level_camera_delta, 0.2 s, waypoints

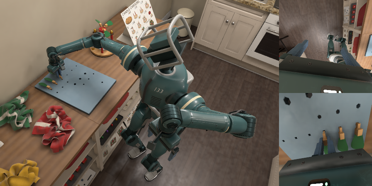R -476 1178 1065, 0 100 0, -47 0 -88, 13. L 142 783 373, 0 100 0, -61 0 79, 110. Base. Camera 1232, 6 78 62, 100 -8 0

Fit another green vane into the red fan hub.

R506478508500518500487 L500500500 B500500500
